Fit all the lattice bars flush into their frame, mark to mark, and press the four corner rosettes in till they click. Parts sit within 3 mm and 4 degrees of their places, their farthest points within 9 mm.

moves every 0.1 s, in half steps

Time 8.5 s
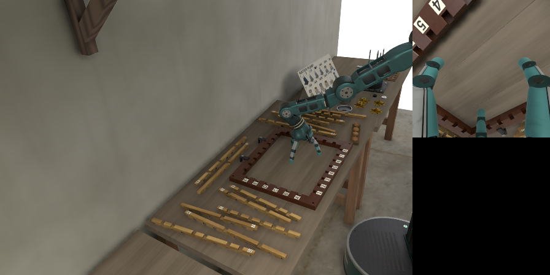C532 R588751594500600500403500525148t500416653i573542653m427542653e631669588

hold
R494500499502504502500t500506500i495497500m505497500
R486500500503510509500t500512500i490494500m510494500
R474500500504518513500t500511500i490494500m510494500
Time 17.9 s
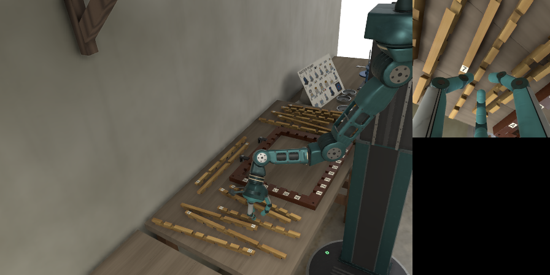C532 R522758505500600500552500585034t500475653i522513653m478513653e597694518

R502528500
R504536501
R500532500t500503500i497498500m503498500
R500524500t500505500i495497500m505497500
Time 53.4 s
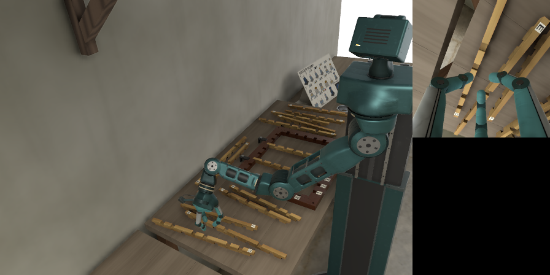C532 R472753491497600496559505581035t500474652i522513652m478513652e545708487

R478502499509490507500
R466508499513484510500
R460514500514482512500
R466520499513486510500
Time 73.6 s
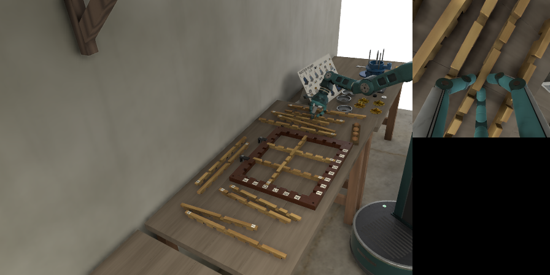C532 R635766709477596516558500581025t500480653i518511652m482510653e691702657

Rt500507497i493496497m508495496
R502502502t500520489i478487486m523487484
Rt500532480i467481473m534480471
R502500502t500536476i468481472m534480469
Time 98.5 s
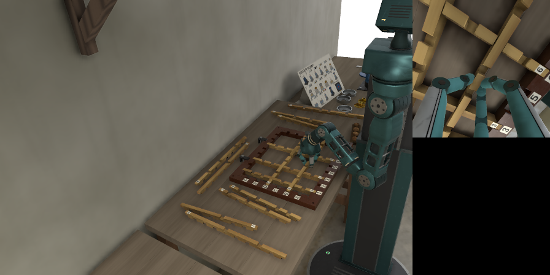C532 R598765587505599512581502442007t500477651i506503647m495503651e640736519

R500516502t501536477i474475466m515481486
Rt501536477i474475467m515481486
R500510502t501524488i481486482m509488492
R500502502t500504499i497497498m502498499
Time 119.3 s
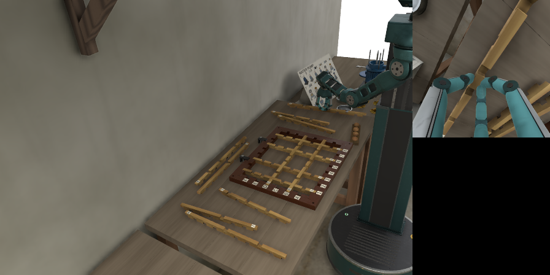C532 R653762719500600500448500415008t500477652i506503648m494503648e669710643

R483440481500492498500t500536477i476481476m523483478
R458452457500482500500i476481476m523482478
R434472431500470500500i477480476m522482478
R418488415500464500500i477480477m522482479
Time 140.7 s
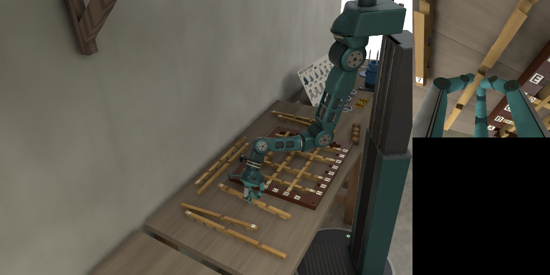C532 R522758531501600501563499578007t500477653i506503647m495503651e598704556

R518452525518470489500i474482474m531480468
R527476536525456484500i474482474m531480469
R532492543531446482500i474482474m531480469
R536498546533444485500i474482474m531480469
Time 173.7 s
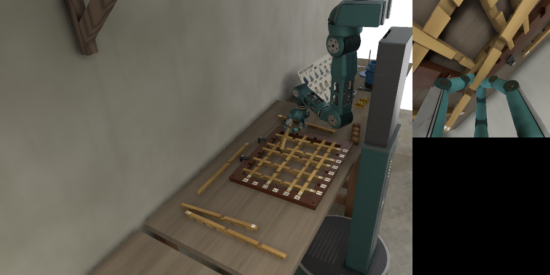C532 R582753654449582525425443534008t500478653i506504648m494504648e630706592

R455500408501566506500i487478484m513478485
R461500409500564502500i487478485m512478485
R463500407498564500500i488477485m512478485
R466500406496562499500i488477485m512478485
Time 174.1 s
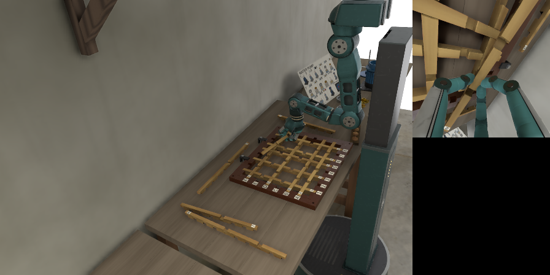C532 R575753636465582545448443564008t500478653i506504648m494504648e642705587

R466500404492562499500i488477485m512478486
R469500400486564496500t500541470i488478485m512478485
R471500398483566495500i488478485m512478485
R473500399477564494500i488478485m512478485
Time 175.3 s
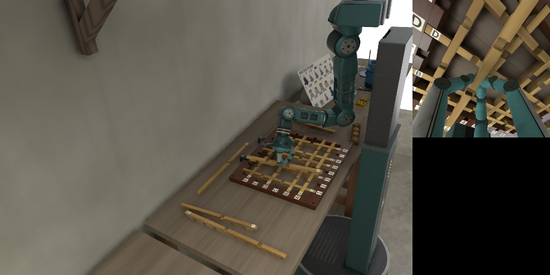C532 R564754580503600503552495586008t500478652i506504648m494504648e635706597

R491530468484524512500i489478486m511478486
R494528483493512507500i489478486m511478486
R497514493i489478486m511478486
Ri489478486m511478486
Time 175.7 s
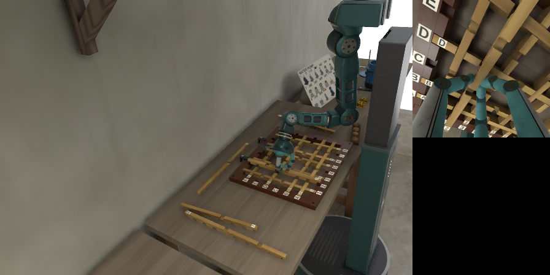C532 R563758576499600499558502581008t500478652i506504648m494504648e639706597

Ri489478486m511478486
Ri489478486m511478486
Ri489478486m511478486
R500500500i489478486m511478486
Ri489478486m511478486
Ri489478486m511478486
R500502500i489478486m511478486
R500506500500500498500i489478486m511478486
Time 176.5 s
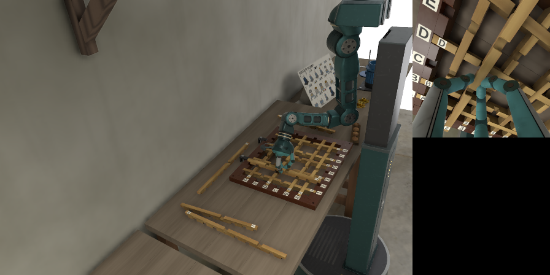C532 R563759576499600499558502581008t500478652i506504648m494504648e639706597

R500514500i489478486m511478486
R500518500i489478486m511478486
R500520500i489478486m511478486
R502522500i489478485m511478486
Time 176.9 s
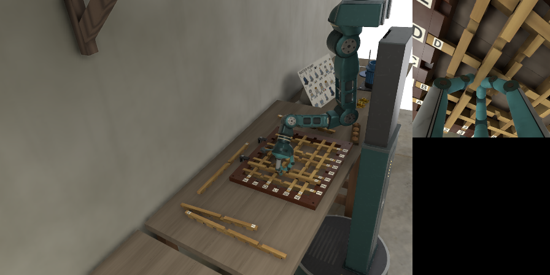C532 R563762576500600499558501581008t500478652i506504648m494504648e639706597

R502520500i489478485m511478486
R502518500i489478486m511478486
R502516500i489478486m511478487
Ri489478486m511478486
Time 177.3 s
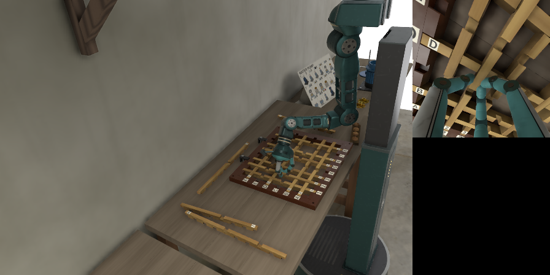C532 R562765576499600499558501581008t500478652i506504648m494504648e639706597

Ri489478486m511478486
Ri489478486m511478486
Ri489478486m511478486
Ri489478486m511478486
Rt500539474i488480487m512480487
R502506500t500521490i493492495m507492495
R502504500t500499500i501500500m500500501
Rm499501500
R502502500
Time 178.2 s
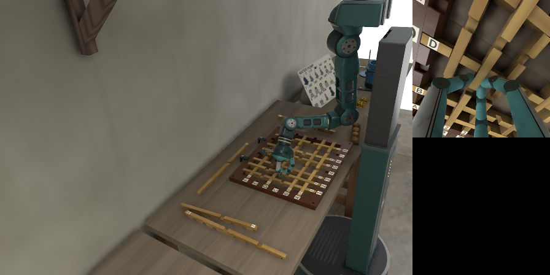C532 R563765576499600499558501581011t500475653i507504648m493504649e639706597

R502498500
R502496502
R502486502
R502474502i501500500
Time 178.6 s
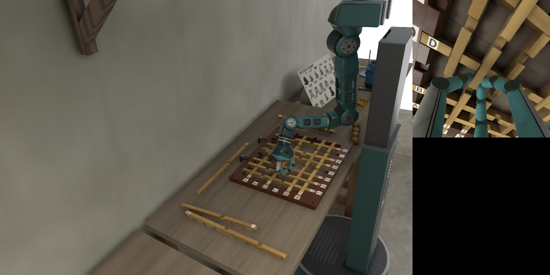C532 R563764576500600499558501581013t500474653i507504648m492505649e639706597

R505472507502500498500t500498499i508504501m494504501
R508482511507500495500t500497499i512507503m489506503
R508494513507500495500t500497500i511507503m488507503
R506502511505500495500t500501500i508505502
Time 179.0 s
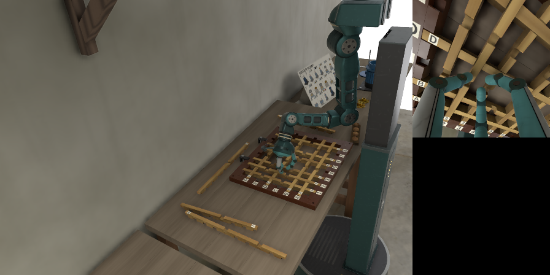C532 R564760578502600502558497581028t500472652i517510651m483510651e639706597

R505510507505500497500i505503501m495503501
R502516502t500502500i503502501
R500516500m498501501
R502516500
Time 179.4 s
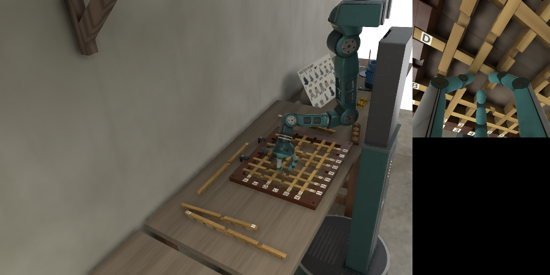C532 R565761579503600504558495581034t500475652i522513652m479512652e639706597

R502518502t500499501
hold
Rt500497502
Rt500496503
Ri500500501
R503510505
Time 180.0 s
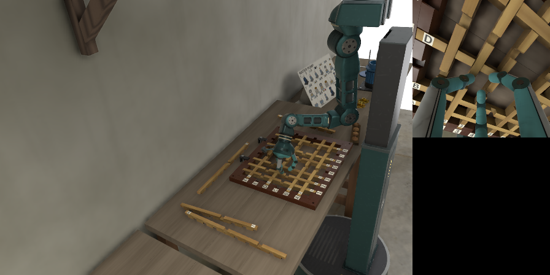C532 R564762579502600503558497581033t500477651i522513652m478513652e639706597

R505504505t500495503
R503490505t500495503
R502476502t500495503
R502462516505496495500t500498501
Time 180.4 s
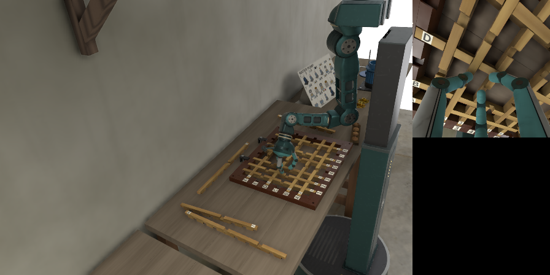C532 R565759579503600504558495581037t500472654i522513653m478513652e639706597

R504458539513486492500t500502499
R508468568522476487500t500503498
R508486592531466482500
R513498611535462481500t500501499
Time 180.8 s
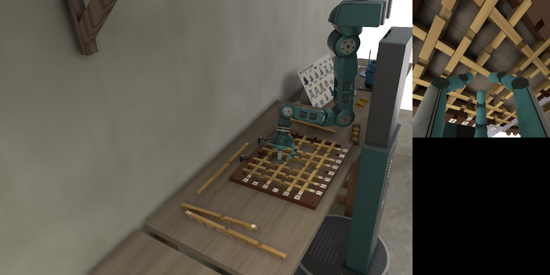C532 R567753592509598518544479587035t500474653i522513653m478513652e633706596

R520500618537460485500
R528502620532460489500
R535502619529462492500
R543502618525464496500
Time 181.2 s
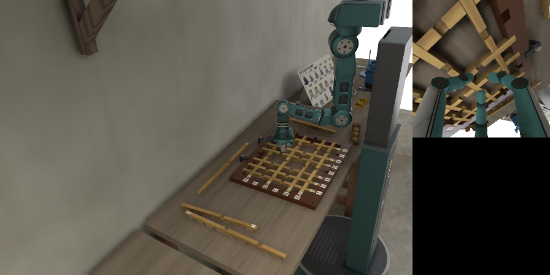C532 R571753617509590542517457589035t500474653i522513653m478513652e633706595

R549502617521464497500
R553502615518464499500
R560502612516464500500
R564500609514466500500
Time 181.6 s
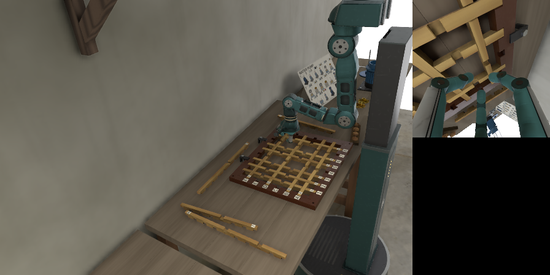C532 R582753641497584553495447584035t500474653i522513653m478513652e638706590

R569500608512466500500
R573502606510466501500
R577502603510466501500
R582502599508468501500
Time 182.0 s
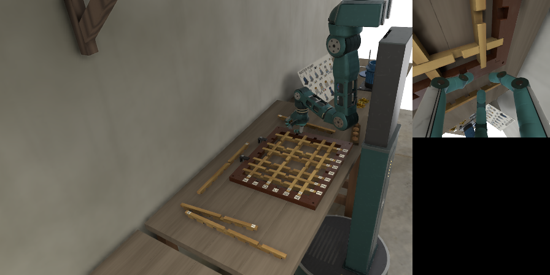C532 R596753662482581556477441577035t500474653i522513653m478513652e633706587

R584500598506468499500
R589500596502468498500
R591500593498466498500
R598500590495468495500
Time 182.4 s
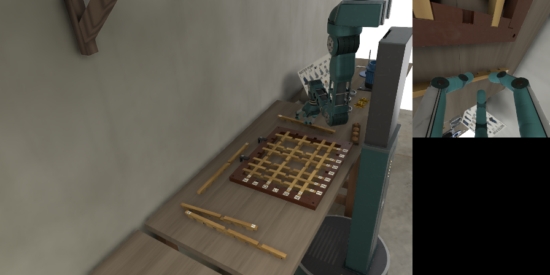C532 R613753682469580551460440569035t500474653i522513653m478513652e628706599

R601500584491468491500
R604500574484470485500
R609498565477472478500
R612498549470474469500
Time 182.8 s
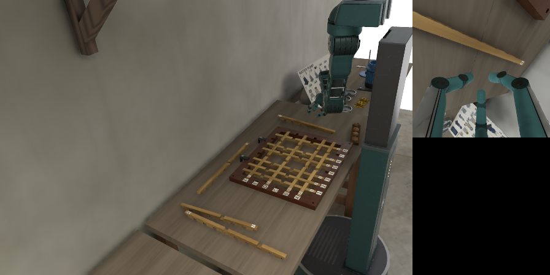C532 R634753697467588535440452564035t500474653i522513653m478513652e632702623

R610498533465476462500
R598498519466480458500
R583496511470484461500
R564498502475488468500
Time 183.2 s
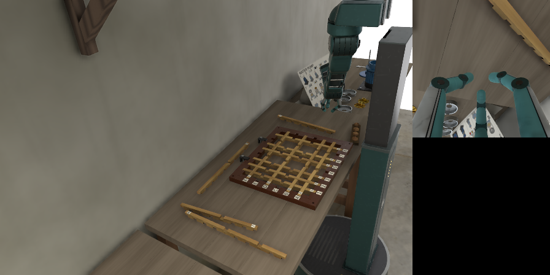C532 R656753701487599509423484561035t500474653i522513653m478513652e637693641

R547500499482492473500
R527500498489494482500
R510500498
hold
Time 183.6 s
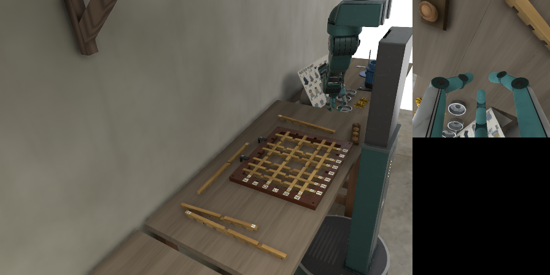C532 R663753701500600499419500558035t500474653i522513653m478513652e637690646

hold
hold
B499500502
B498500507
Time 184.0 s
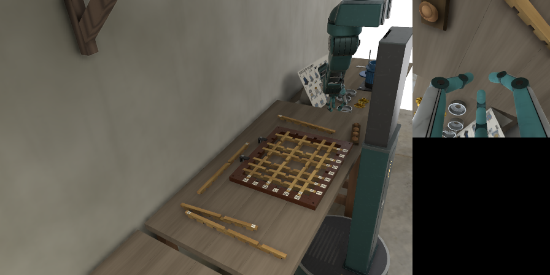C532 R662753700500600500419500558035t500474653i522513653m478513652e637690646

B496500514
B495500522
B493500529
B491500537
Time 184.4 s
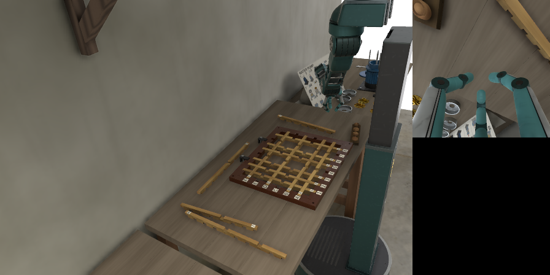C532 R657753700500600500415500553035t500474653i522513653m478513652e635690644

R498500500 B488500543
B487499549
B485499555
B484499561
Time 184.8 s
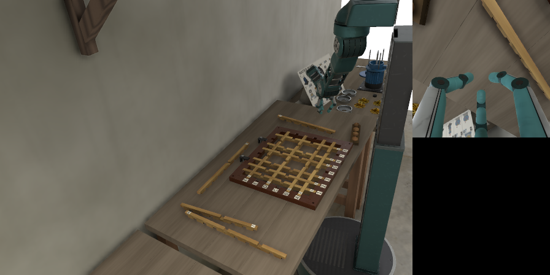C532 R646753698500600500409500542035t500474653i522513653m478513652e631690640

B482499566
B482499571
B480499575
B479498579
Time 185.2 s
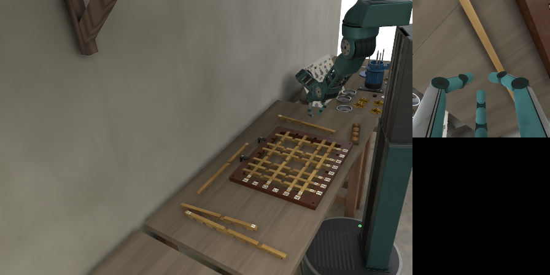C532 R628753691500600500402500520035t500474653i522513653m478513652e627690632

R498500500 B478498582
B478498584
B477498585
B477498588
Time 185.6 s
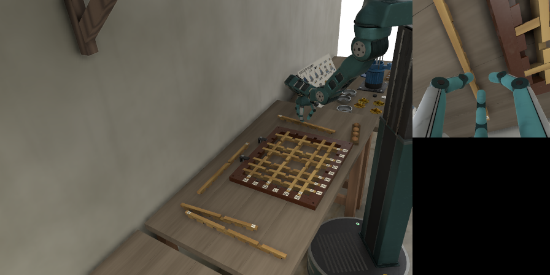C532 R611753680500600500400500496035t500474653i522513653m478513652e624690623

B477498589
B477498589
B476498589
B476498589
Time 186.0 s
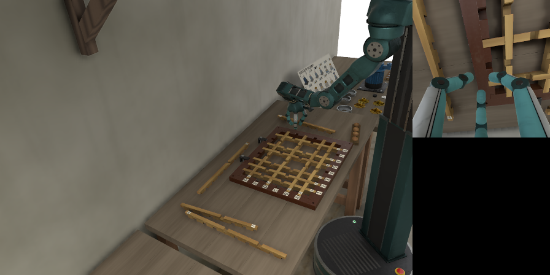C532 R598753665500600500403500474035t500474653i522513653m478513652e624690612

B477498587
B478498583
B479498581
B479498578
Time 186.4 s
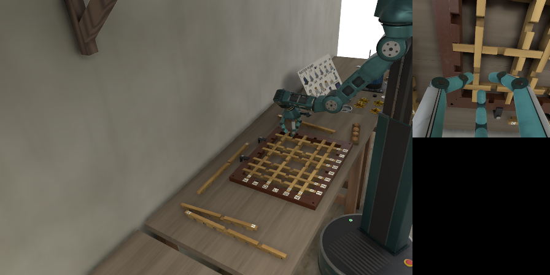C532 R587753645500600500414500449035t500474653i522513653m478513652e626690601

B480498574
B481498570
R502498502 B483498565
B485498559
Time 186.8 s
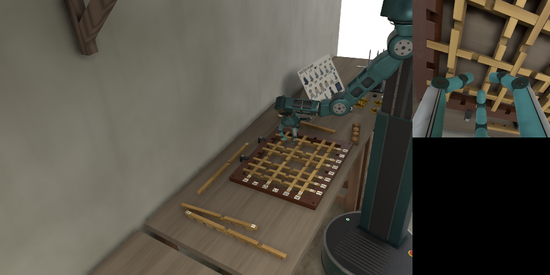C532 R583753631500600500425500434035t500474653i522513653m478513652e630690593

B486498553
B487499547
B489499541
B491499535
